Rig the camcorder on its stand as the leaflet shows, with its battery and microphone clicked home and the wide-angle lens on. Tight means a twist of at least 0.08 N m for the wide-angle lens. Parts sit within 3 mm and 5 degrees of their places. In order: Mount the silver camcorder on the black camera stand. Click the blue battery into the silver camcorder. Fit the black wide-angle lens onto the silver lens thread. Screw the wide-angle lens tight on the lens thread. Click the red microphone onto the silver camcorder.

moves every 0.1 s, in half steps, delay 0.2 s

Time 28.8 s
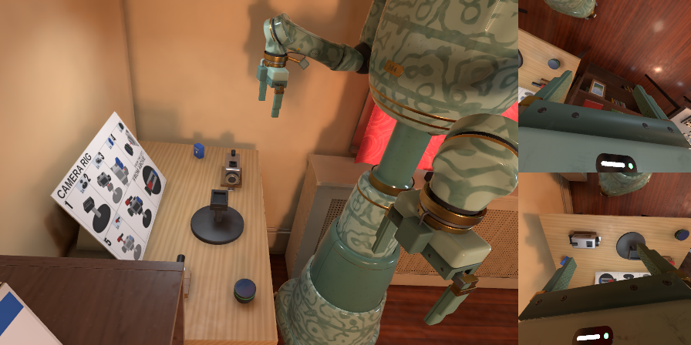C534 R518599474500600500532500405110e586558494 L565596321501600500532500405110e635524318

hold
L500498498498498502500
L496496490494494506500
L489490474490486514500
L479478459483478525500e522476487
L468464449477474539500e531462481
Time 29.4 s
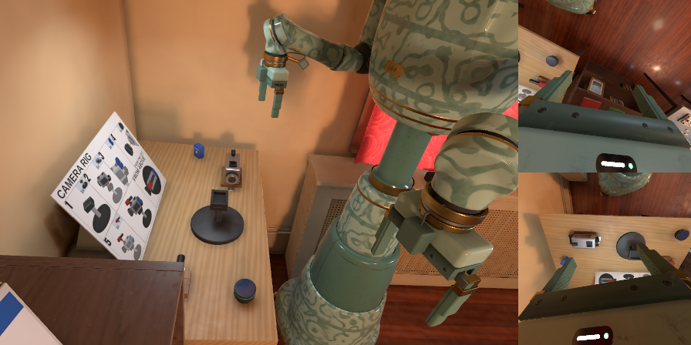C534 R518599474500600500532500405110e586558494 L564595319496600496537498407110e637523317

L458448447474474549500e535454479
L447428454478480559500e537446479
L437410474484490568500e537440479
L434398504492502570500e533434479
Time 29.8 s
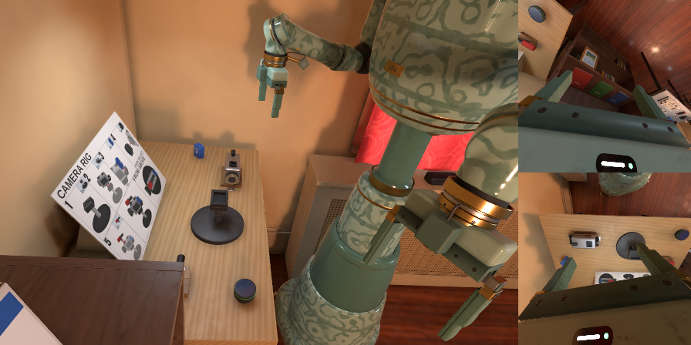C534 R518599474500600500532500405110e586558494 L556585308467591477554498416110e643514313

L439392536502516566500e527434481
L450396566510526558500e521432483
L463410589515534546500e512440486
L479426597517536535500e508450490
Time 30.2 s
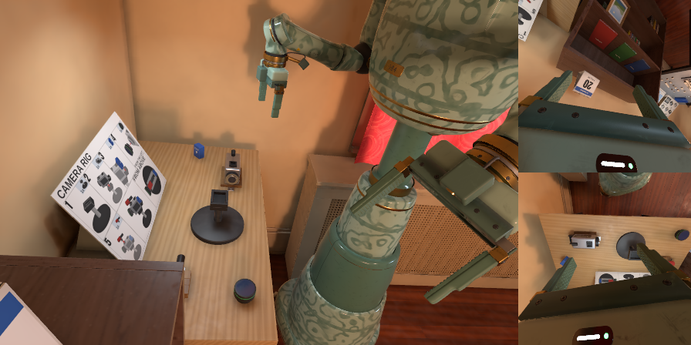C534 R518600474500600500532500405110e586558494 L543564313428567480543521412110e649501309

L491444588515534522500e502458492
L500462568514526514500e500468494
L503480540508516508500
L501494518504508502500
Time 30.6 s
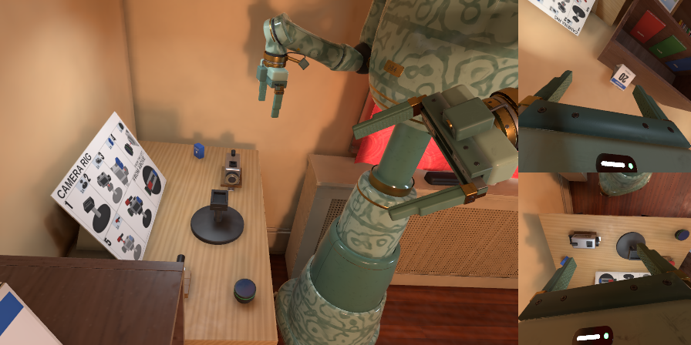C534 R518599474500600500532500405110e586558494 L540552331415553504518536408110e649492307

L500498504
hold
hold
hold
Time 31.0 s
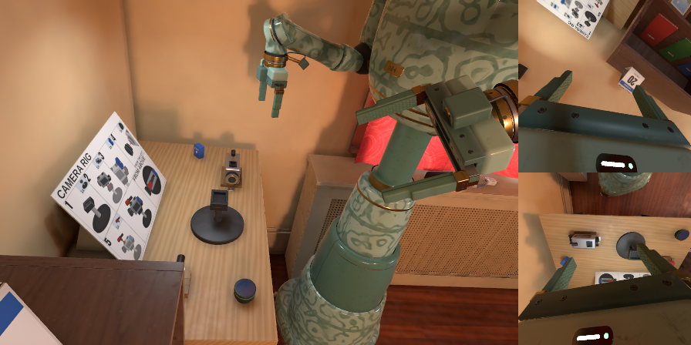C534 R518599474500600500532500405110e586558494 L541551333415552508514537408110e649491307

R494496502500500504500
R478488501502498510500
R458476501505494520500e479496529
R436464498505492530500e467494547
R420452498507488540500e458492563
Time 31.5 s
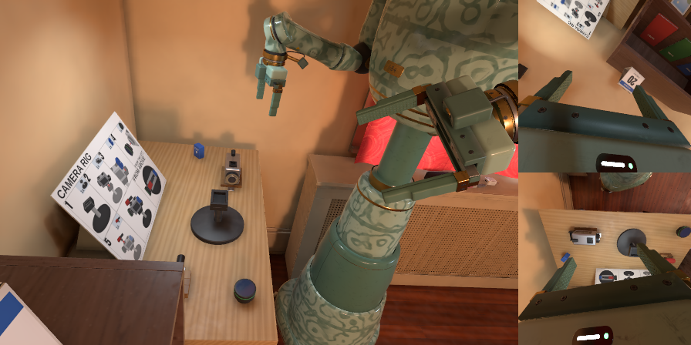C534 R514597474493600502534504406110e584558497 L541551333415552508514537408110e649491307

R412440491507482548500e452486573
R410428485506476554500e445478584
R417424477504470556500e443466594
R429424470504462556500e441454600
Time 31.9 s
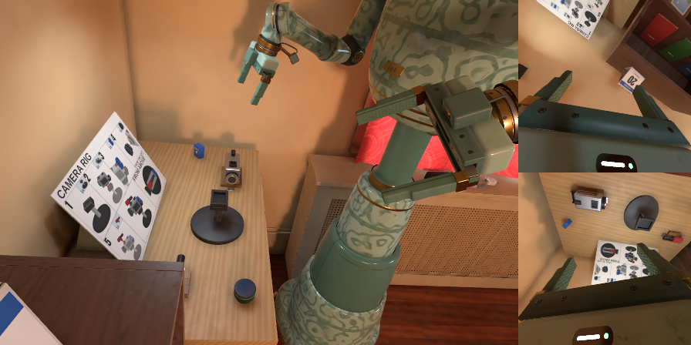C534 R496585473461592504541521411110e574555511 L541551333415552508514537408110e649491307

R447426462504454556500e443442604
R471436461504448550500e449432604
R495450466507444542500e455422603
R517466473507444534500e463414597
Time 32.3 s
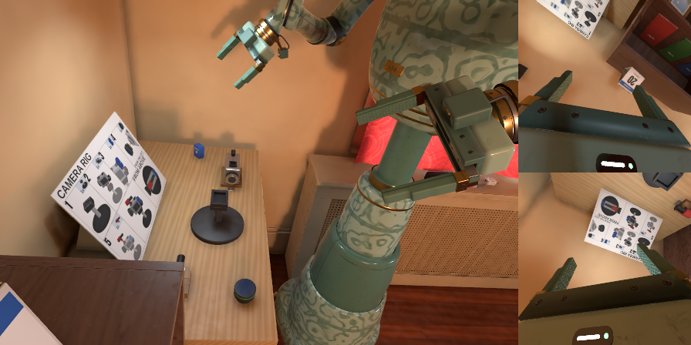C534 R485571466431571490554542427110e562544531 L541551333415552508514537408110e649491307

R535482483505444526500e471410591
R546494495505446518500e481408581
R554504506506452510500e488412570
R556508514506460504500e494420556
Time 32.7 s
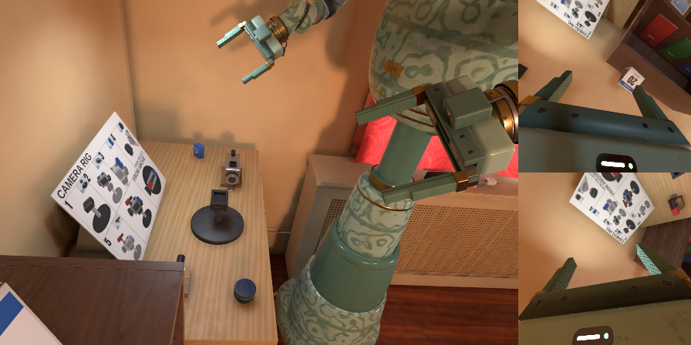C534 R491567462426558465567557453110e556527549 L541551333415552508514537408110e649491307

R553510518506468500500e499432544
R545510517504474498500e503446532
R532508513504482496500e501462522
R518504509
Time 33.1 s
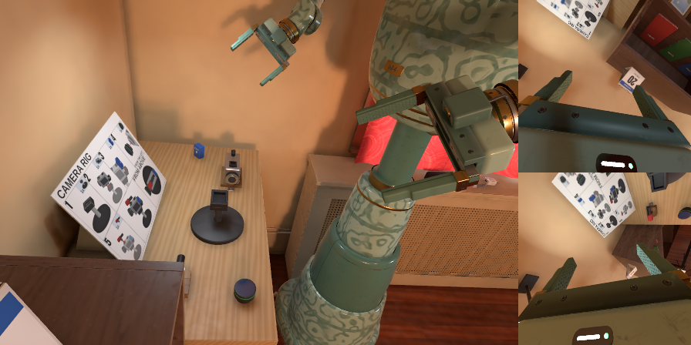C534 R500568465434558452575560470110e556515557 L541551333415552508514537408110e649491307

R506500504500496498500
hold
hold
hold
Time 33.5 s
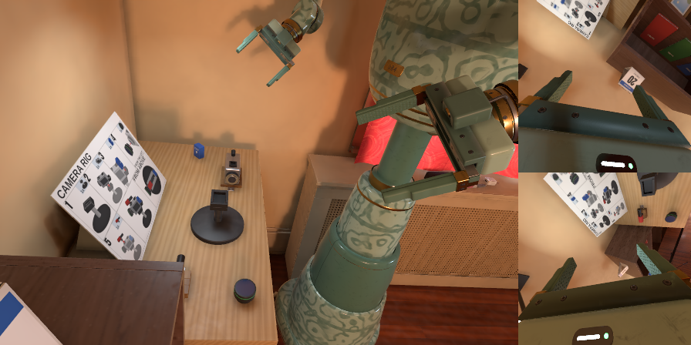C534 R503569467439560449577559476110e556510560 L541551333415552508514537408110e649491307

B501500498
B506502488
B513505472
B520508457
R494502496 B523509450
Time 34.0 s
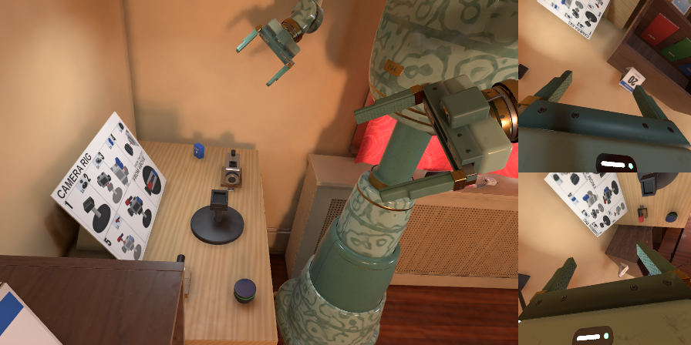C534 R503569469437560450577559474110e558510560 L538550334415552510512537408110e642491304

B522509452
B518507461
B511504477
hold
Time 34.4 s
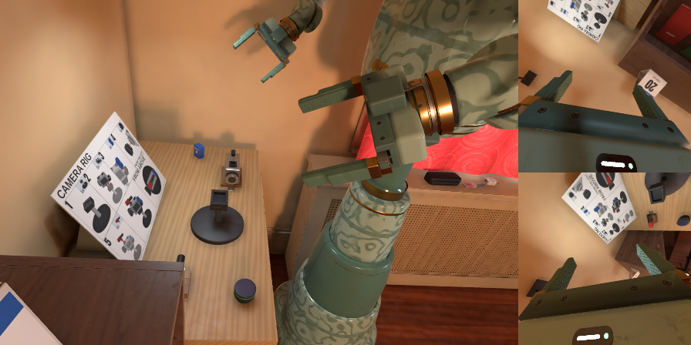C534 R499569477431560459573558464110e567510561 L515551338418553521500538407110e617491296

hold
hold
hold
hold
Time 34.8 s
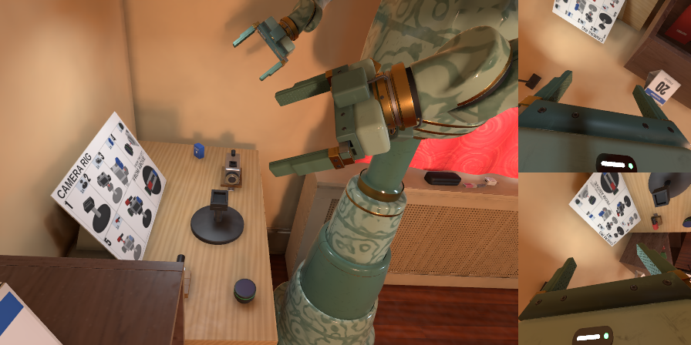C534 R500569480430560461572559462110e568510561 L512551341418552523497537407110e614491296

hold
hold
hold
hold
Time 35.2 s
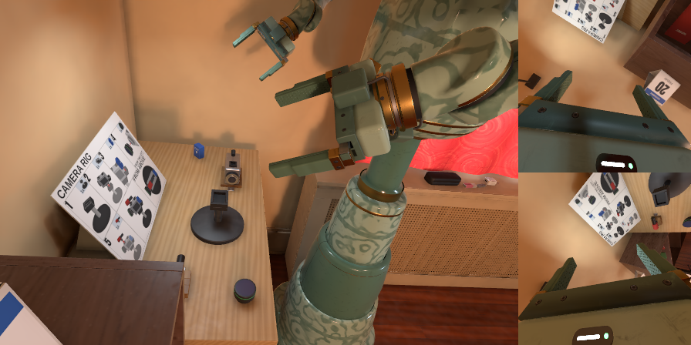C534 R499569479430560461572559462110e568510561 L511551340418552523497537407110e614491296

hold
hold
R500504500 L500504500
R502510500e504514500 L502510500e500512500
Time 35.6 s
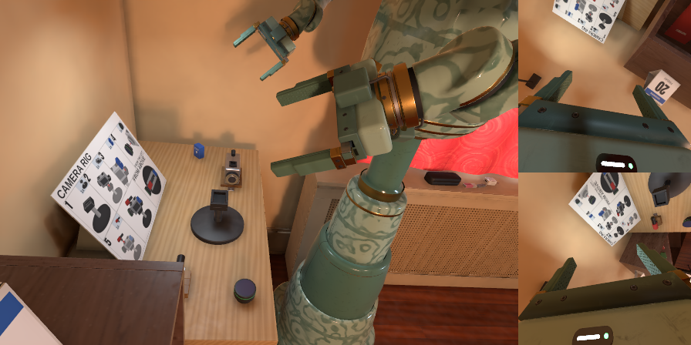C534 R499569479430560461572559462110e568510561 L512551340418552523497537407110e614491296

R502518500e506526500 L502518500e502522500
R502526500e506534500 L500526500e500528500
R500532500e504538500 L500532500e500534500
R500540500e504544500 L498538500e500542500
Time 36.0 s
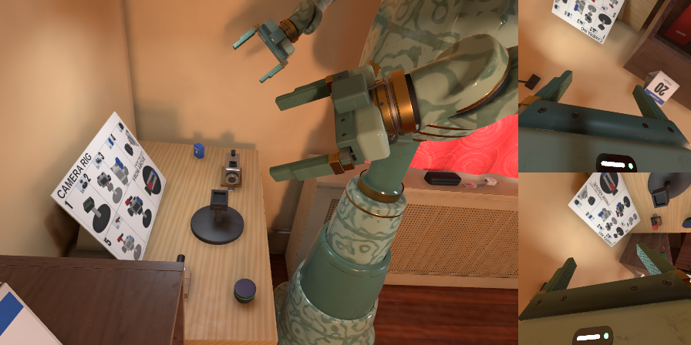C534 R499572479430560461572559462110e569515561 L512554340418552523498537407110e614495296

R500546500e506550498 L500546502e502550500
R500550502e506552496 L500550500e504556502
R500552502e506552496 L502552500e504556502
R500546500e504548498 L502546500e502548502
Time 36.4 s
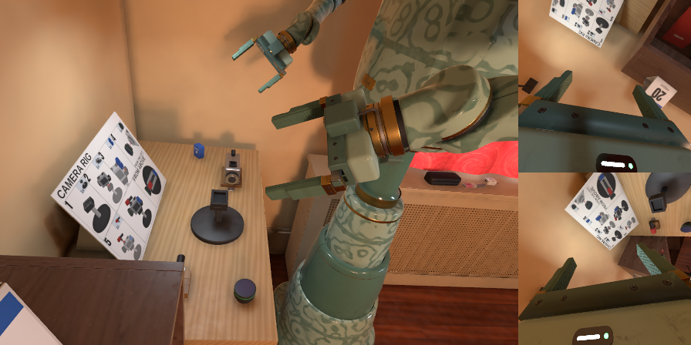C534 R499581479430560461572559462110e570525561 L511563341418552523497537407110e614505296

R502542500e502544500 L500540500e500544500
R500542500e502546500 L500542500e500546500
R500544500e502548500 L500546502e500546500
R500544500e502548498 L500544502e500546500
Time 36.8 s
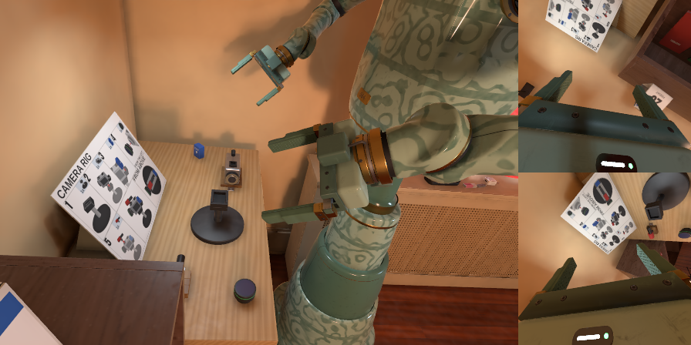C534 R499591479430560461572559462110e571534561 L512572340418552523497537407110e615515296

R500542500e502544500 L500540500e500542500
R500542500e502546500 L500542500e500544500
R500544500e502548500 L500546500e500546500
R502544500e502548500 L500544500e500544500
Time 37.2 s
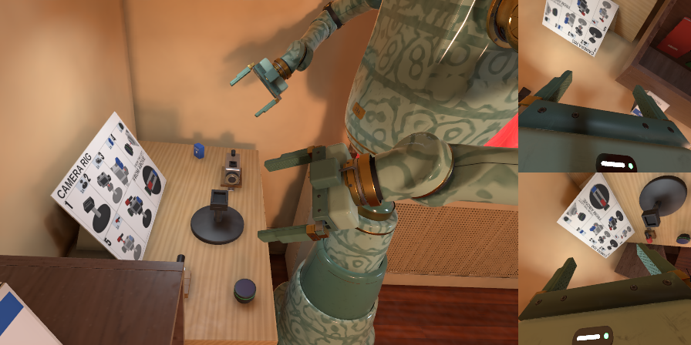C534 R499600479430560461572559462110e571544560 L512582340418552523497537407110e615524296

R502544500e502546500 L500544500e500544500
R500544500e502544500 L502544500e500544500
R500542500e500544500 L500542500e500542500
R500540500e500544500 L500540500e498540500
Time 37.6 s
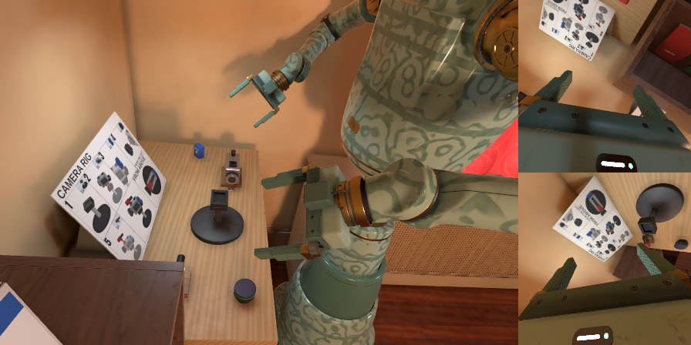C534 R499610479430560461572559462110e571554560 L511591341418552523498537407110e615534296

R500544500e502546500 L500544500e500544500
R500544502e502544500 L500544500e500544500
R500542500e500542500 L500542500e500542500
R500540500e500542500 L500540500e498538500
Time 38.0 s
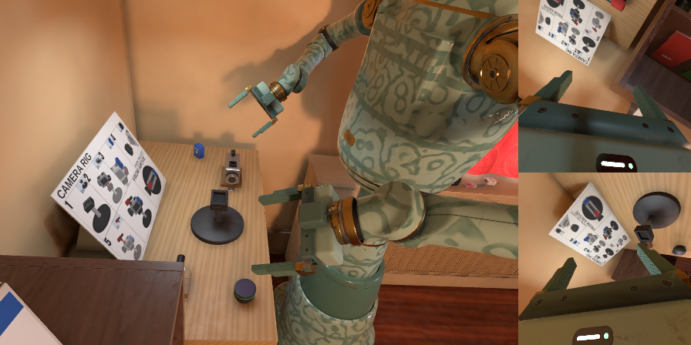C534 R499619479430560461572559462110e572563560 L511600341418552523497537407110e615543296

R500538500e500542500 L500538500e498538500
R502538500e500542502 L500538500e500538498
R502542500e500544502 L502542500e500542500
R500544500e500546500 L502544502e500544500
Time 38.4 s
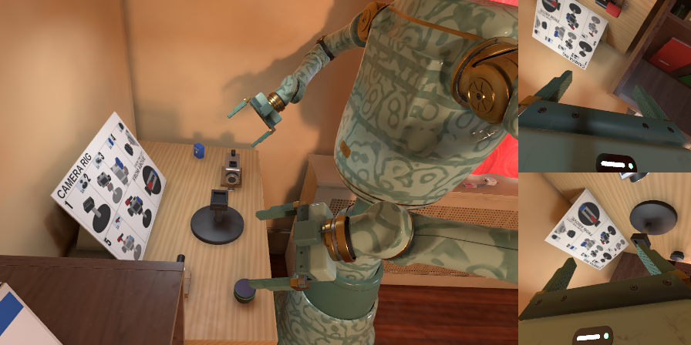C534 R499627479430560461572559462110e572572560 L511609340418552523498537407110e614551296

R500544500e500544500 L500544502e500546500
R500542500e500544500 L500542500e500546500
R500544500e500546500 L500544500e502548500
R500544500e500546500 L500546500e502550502
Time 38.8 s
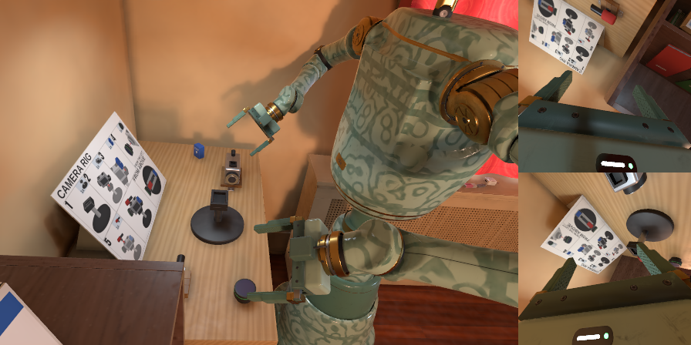C534 R499636479430560461572558462110e572581561 L512618341418552523498537407110e614560296

R500542500e500544500 L500544500e504550502
R500542500e500542500 L500540500e504548502
R500542500e500542500 L500540500e506548502
R500538500e500542500 L500538500e506548502
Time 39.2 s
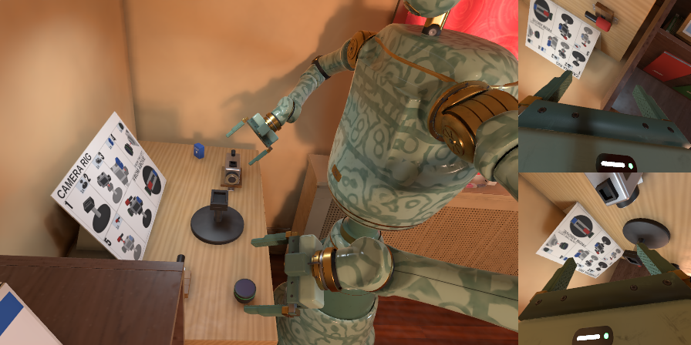C534 R499645479430560461572558462110e571590561 L512627341418552523498537407110e615570296

R500538500e500542502 L502540500e508552504
R502538500e498540502 L500536500e508550504
R500530500e498536504 L500530500e508546502
R500522502e500530502 L500522500e508538504
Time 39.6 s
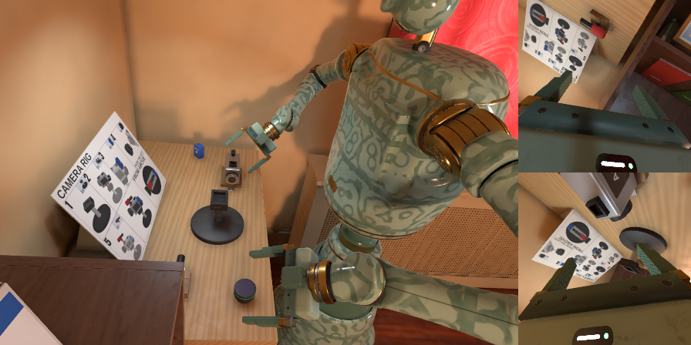C534 R499654479430560461572558462110e571599561 L512635340418553523498537407110e616580297

R500516500e502522500 L502516500e508530504
R500508500e504512498 Le508520504
hold
hold
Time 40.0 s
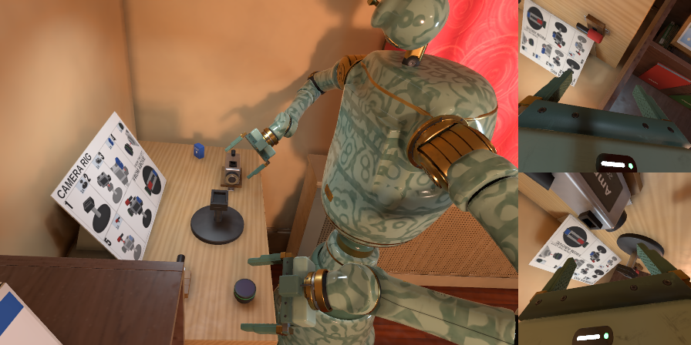C534 R499658479430560461572558462110e571604561 L512640340418553523498537407110e618587298

L500502500
hold
hold
hold
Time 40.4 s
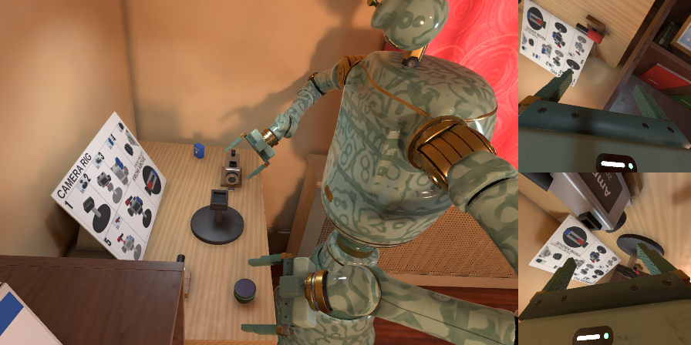C534 R499658479430560461572559462110e572604561 L512640340418552523498537407110e618587298

R498496494500496504500
R493486482500490510500
R485476470501482518500e486504496
R481466457501474526500e478502495
R482458443503464534500e474502495
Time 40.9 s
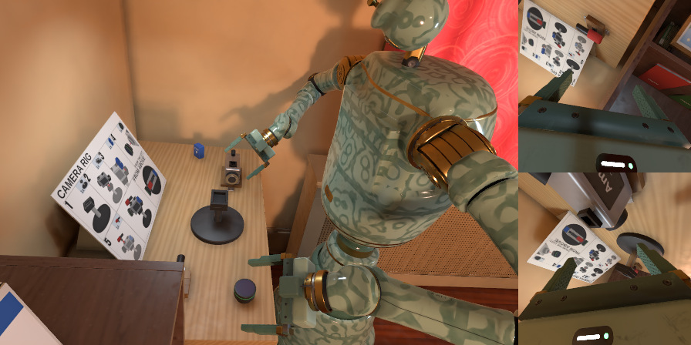C534 R498656477430557457571562466110e571604560 L512640340418552523498537407110e618587298

R486450434505456540500e470504493
R494444424509450548500e464502491
R505442416510442554500e458498489
R519444413514434560500e454494489
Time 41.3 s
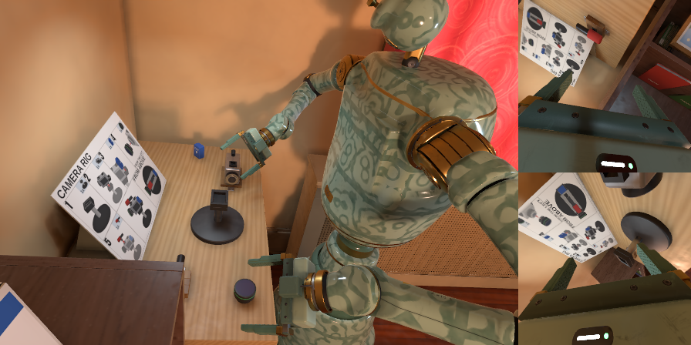C534 R494647465431540440559579485110e564605559 L512640340418553523498537407110e618587298

R535454417520428563500
R550470424526424567500
R562488436532420569500
R567510454538416571500e444474486
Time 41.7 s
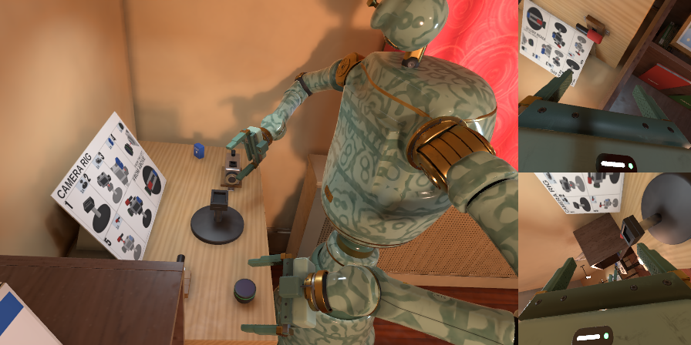C534 R499637447453523415519597516110e554603556 L512640340418553523498537407110e618587298

R565532480544416569500
R556556508550416568500
R541570535556420564500e450456486
R520576563560424560500e452450487
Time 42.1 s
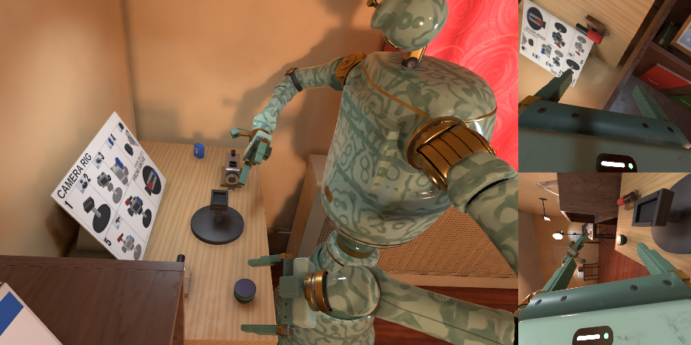C534 R512640440493535407456583534110e544597553 L512640340418553523498537407110e618587298

R497574586562428554500e456446489
R477568605565436548500e462448489
R460554617565444542500e468450489
R448538622563452536500e474454489
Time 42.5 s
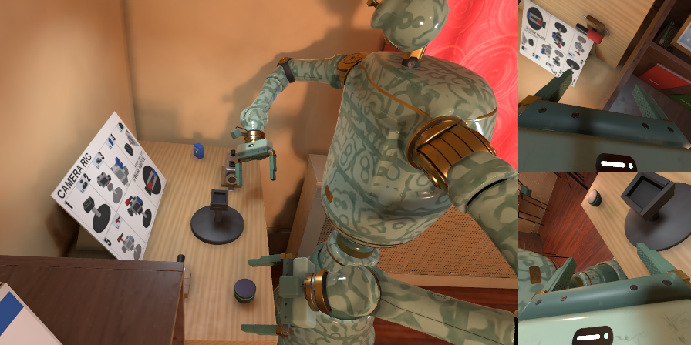C534 R515655454515572432412541524110e535587551 L512640340418552523498537407110e618587298

R442522618561462530500e478454491
R443508610555470526500e482454493
R447496596547476521500
R456490581540482515500
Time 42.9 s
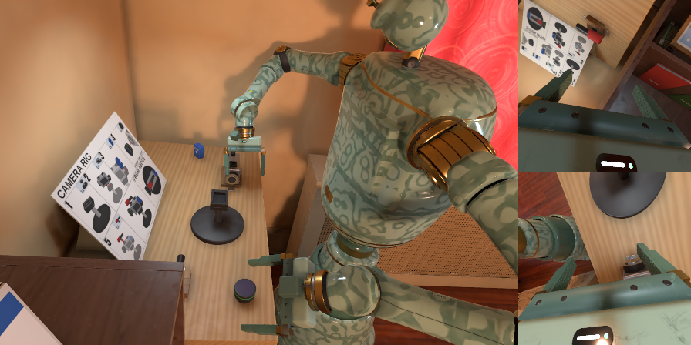C534 R506662475511594467401514507110e532580550 L512640340418552523498537407110e618587298

R466490563530488511500
R479492541520492507500
R489494520512496504500
hold
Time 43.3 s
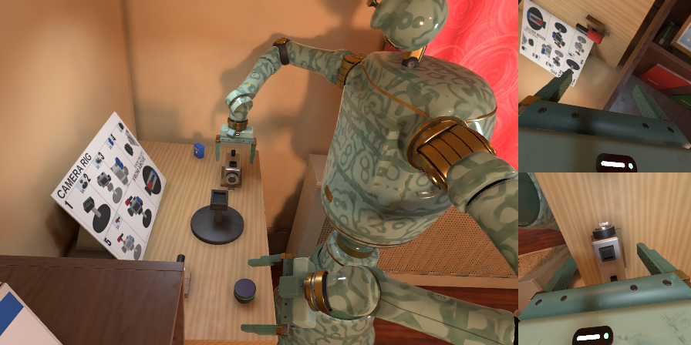C534 R496661493501600497400501494110e530573550 L512640340418553523498537407110e618587298

hold
R502500500
hold
hold
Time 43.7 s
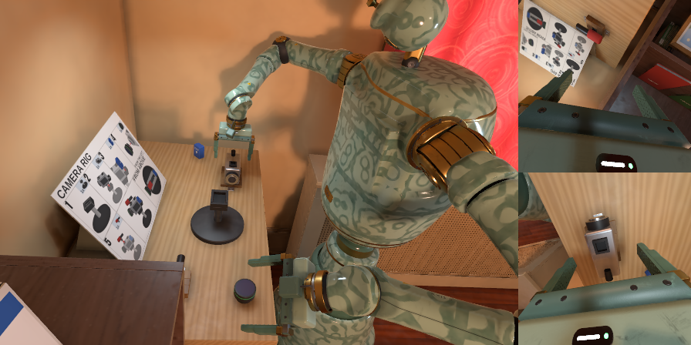C534 R495660495500600500400500493110e530573549 L512640340418553523498537407110e618587298

R503510518500502500479
R505526532500504500478
R505550530
R502568516
R500564506
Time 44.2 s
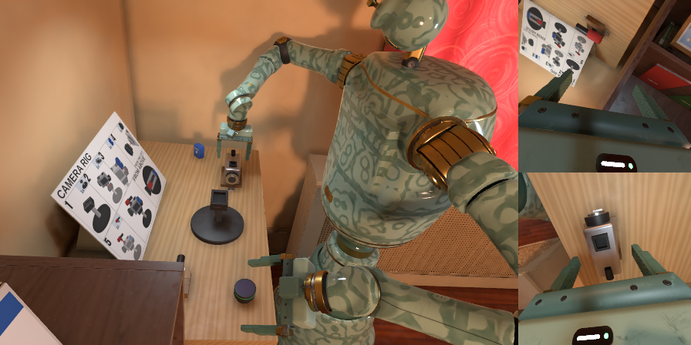C534 R495664499500600500400500495088e532575551 L512640340418552523498537407110e618587298

R500546500498500500500
R502522500
hold
hold
